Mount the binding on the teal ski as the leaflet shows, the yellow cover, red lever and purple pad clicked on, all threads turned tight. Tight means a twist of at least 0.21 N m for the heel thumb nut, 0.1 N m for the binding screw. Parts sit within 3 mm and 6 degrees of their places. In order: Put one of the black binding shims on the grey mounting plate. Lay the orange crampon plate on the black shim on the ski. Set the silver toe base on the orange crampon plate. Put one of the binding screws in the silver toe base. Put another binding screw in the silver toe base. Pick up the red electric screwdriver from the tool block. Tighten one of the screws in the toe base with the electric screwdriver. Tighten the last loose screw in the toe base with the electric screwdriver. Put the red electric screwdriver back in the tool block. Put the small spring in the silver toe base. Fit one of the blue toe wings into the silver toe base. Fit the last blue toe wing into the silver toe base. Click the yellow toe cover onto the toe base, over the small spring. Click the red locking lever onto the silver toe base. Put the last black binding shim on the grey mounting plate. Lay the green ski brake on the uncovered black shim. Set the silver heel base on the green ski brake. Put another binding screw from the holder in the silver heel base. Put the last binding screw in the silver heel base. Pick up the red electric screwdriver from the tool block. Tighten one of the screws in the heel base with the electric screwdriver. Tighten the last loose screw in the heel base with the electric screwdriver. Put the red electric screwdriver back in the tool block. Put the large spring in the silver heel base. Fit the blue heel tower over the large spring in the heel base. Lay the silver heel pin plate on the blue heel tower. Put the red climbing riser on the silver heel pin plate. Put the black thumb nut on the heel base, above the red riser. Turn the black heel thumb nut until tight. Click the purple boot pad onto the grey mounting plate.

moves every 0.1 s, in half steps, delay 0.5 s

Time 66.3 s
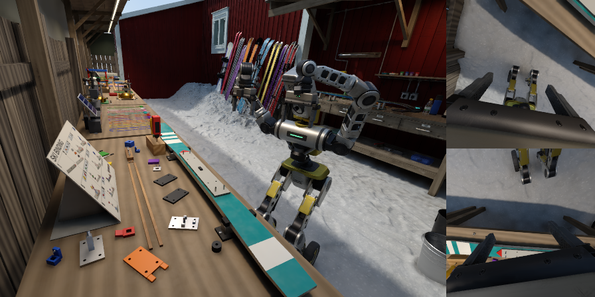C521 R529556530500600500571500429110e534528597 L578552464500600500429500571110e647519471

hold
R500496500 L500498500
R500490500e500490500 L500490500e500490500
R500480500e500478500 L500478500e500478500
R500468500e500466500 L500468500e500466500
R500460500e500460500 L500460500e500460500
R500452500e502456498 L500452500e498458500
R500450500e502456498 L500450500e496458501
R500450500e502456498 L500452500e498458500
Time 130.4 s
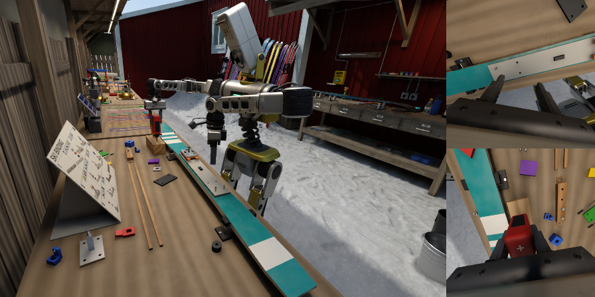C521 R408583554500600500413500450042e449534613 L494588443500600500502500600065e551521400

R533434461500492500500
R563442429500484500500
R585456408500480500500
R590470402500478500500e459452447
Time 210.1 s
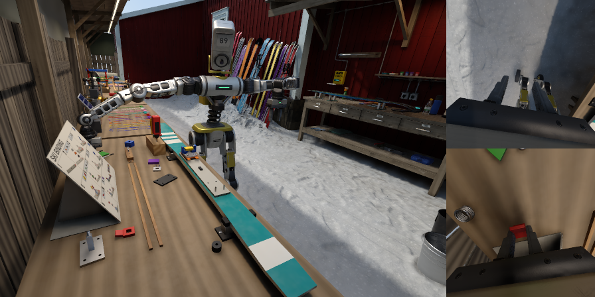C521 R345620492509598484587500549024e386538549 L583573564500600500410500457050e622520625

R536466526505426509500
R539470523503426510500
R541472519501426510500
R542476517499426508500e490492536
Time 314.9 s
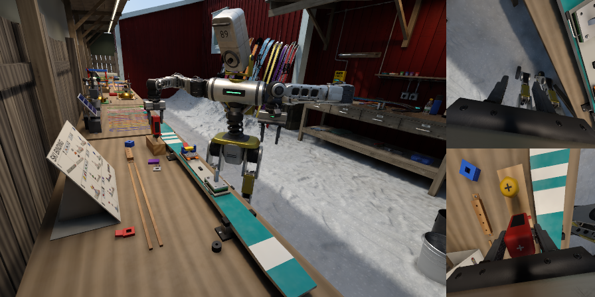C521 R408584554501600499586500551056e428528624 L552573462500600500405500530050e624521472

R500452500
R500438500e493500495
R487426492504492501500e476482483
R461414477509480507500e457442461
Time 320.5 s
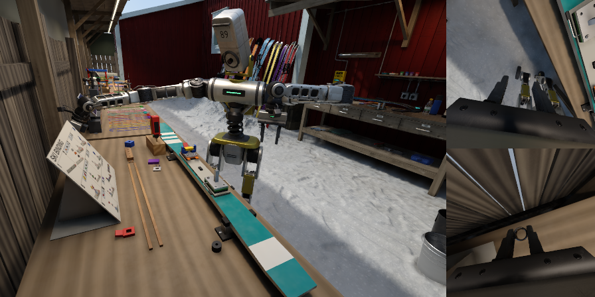C521 R316595495453587482465500594026e394543555 L552573462500600500405500530050e624521472

R558384466505484493500
R567392459505484493500
R575402454505482493500
R586412447503482496500
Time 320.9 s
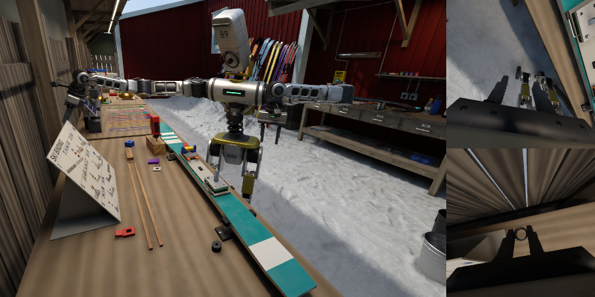C521 R323563493463591480453500588026e394531550 L552573462500600500405500530050e624521472

R593422442503482496500
R599434437503482496500
R604446434503482496500
R610460431502482498500
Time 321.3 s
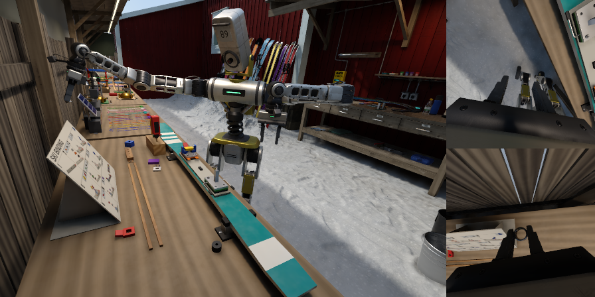C521 R336539485471593479442500582026e397520541 L552573462500600500405500530050e624521472

R614470431502482498500
R616482429500482498500e524478469
R616492429500482500500e523468479
R616502433500482500500e524472481
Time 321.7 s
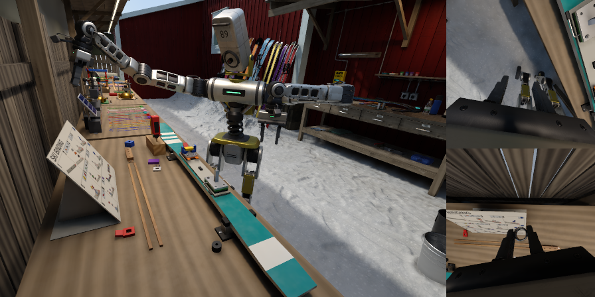C521 R353524474476595478433500574026e400514534 L552573462500600500405500530050e624521472

R619510434498482500500e524484471
R619518434498482500500e526492468
R619526436498482500500e529498462
R617532441496482501500e529506460
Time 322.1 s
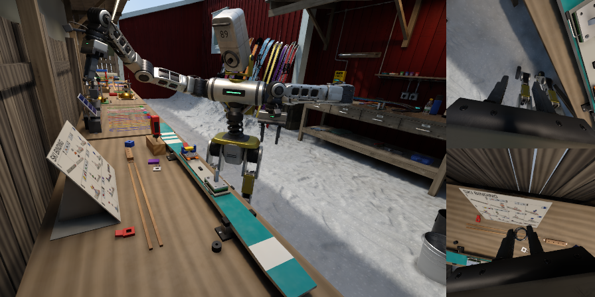C521 R380517457480595476423499563026e407508525 L552573462500600500405500530050e624521472

R618538443494482501500
R616544447494482501500
R617548451494482503500
R615554455492482503500
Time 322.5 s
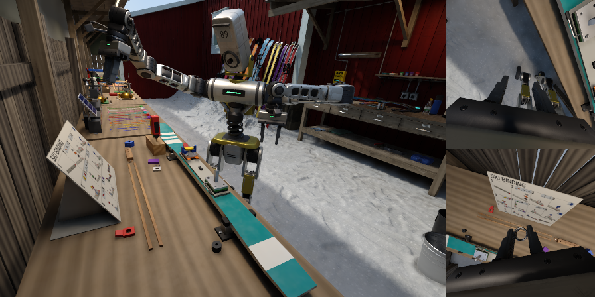C521 R406520443482595473415499552026e413506518 L552573462500600500405500530050e624521472

R614560459492482503500
R611568468492484501500
R612572474490484501500
R608576480488484502500
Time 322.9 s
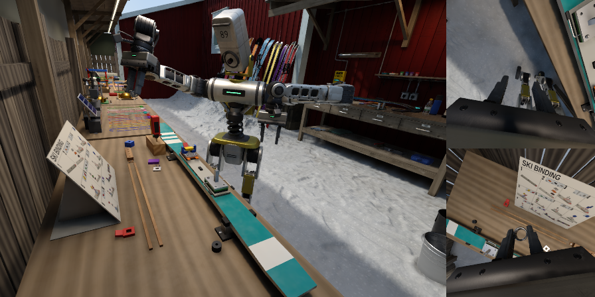C521 R428527432485594468409499542026e418508511 L552573462500600500405500530050e624521472

R605580486490484501500
R602586497490484501500
R598590510488484504500
R592594522488486502500
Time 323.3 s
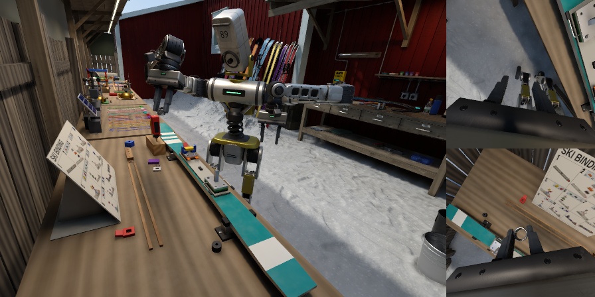C521 R455542422487591461404499529026e426515501 L552573462500600500405500530050e624521472

R583594534488486502500
R566586542490488501500
R552574546492490499500
R533552536494494499500
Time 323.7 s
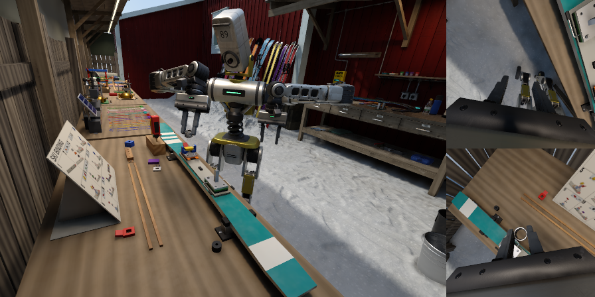C521 R478560420491588452402499518026e432524496 L552573462500600500405500530050e624521472

R517532524496496501500
R507514511
hold
hold
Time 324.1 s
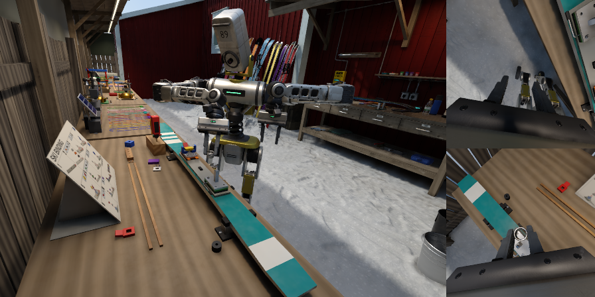C521 R493577426494584445400499509026e435532494 L552573462500600500405500530050e624521472

hold
R500510498
R500522498
R500530498
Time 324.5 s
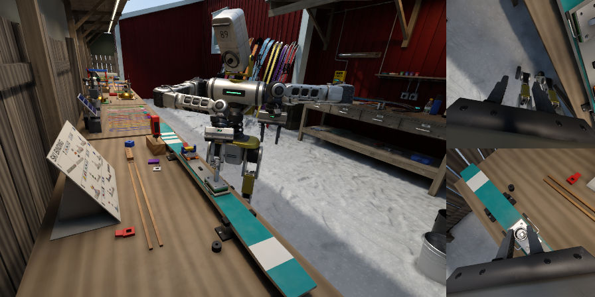C521 R498585432496582442400499506026e435536495 L552573462500600500405500530050e624521472

R500530500
R500526500
R500524500e502506500
R500526500
R498536500
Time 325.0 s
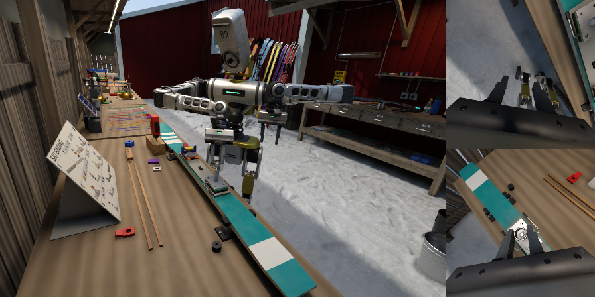C521 R498588432496582443400499506026e435539495 L552573462500600500405500530050e624521472

R498532500
R500506500
hold
hold
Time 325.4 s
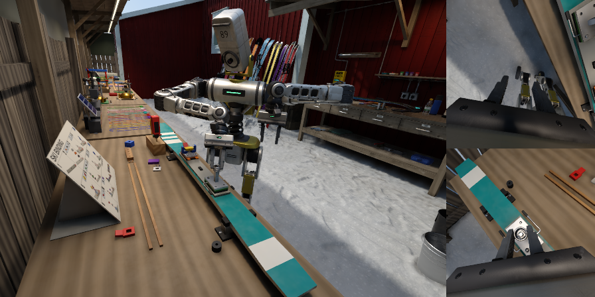C521 R498591432496581442400499506026e436540495 L552573463500600500405500530050e624521473

R500506500
R500516500
R500526500
R500530500
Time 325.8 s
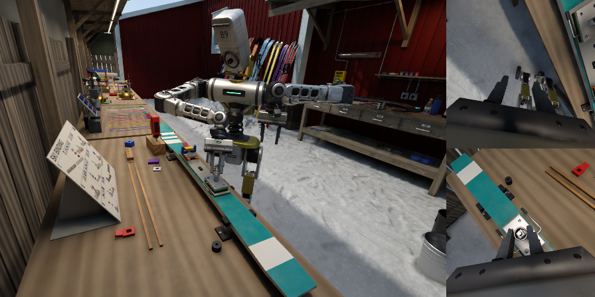C521 R498596432496582442400499506026e436542495 L552573462500600500405500530050e624521472

R500526500
R500520500
R500512500
hold
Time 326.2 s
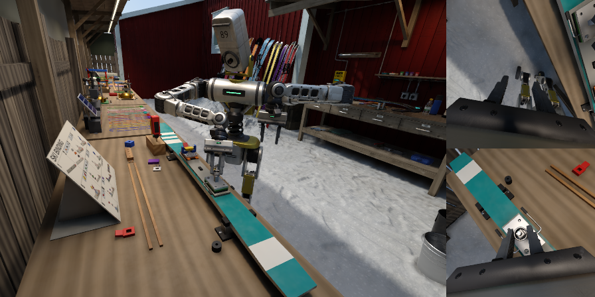C521 R498598432496582443400499506026e436543495 L552573462500600500405500530050e624521473

hold
R500504500500500500510
R500504500500500500508
hold
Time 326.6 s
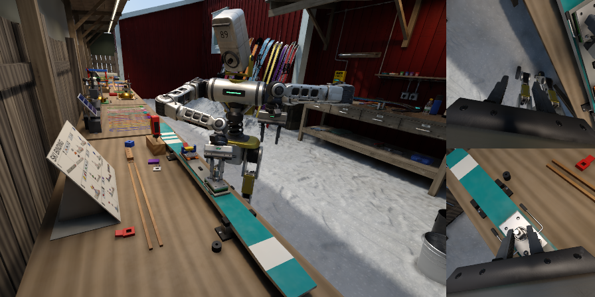C521 R498603432496582442400499506026e436546495 L552573462500600500405500530050e624521473

R500498500
R500494500
R500490500
R500480500
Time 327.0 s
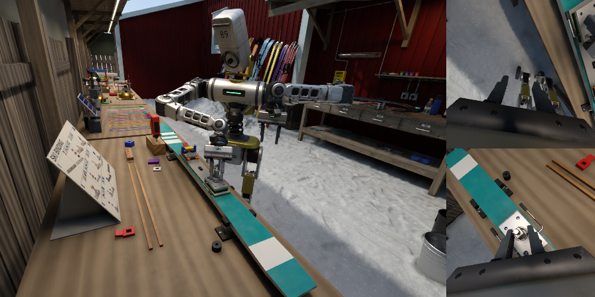C521 R498604432496581442400499506036e436546495 L552573462500600500405500530050e624521472

R500470500
R502456502
R506444503502502500500
R489440524502514500520
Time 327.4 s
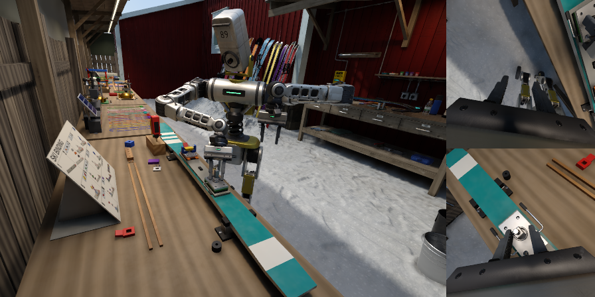C521 R498604432496581442400499506034e436546495 L552573462500600500405500530050e624521473

R456450562504530499500e467468512
R422460587506544499500
R403470591506550499500
R395480590506552497500
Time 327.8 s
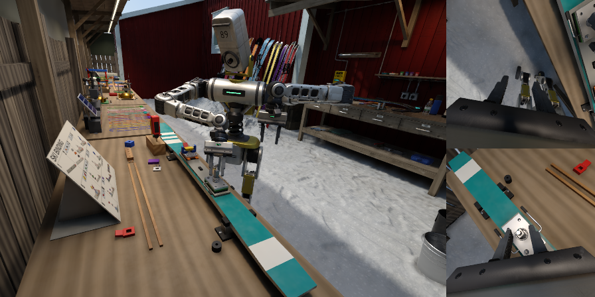C521 R498597432496581442400499506034e436543495 L552573462500600500405500530050e624521473

R390484589508554497500
R390486589508558497500e434474553
R390488589508558497500e439446558 Le500498500
R392488586505560495500e438436568
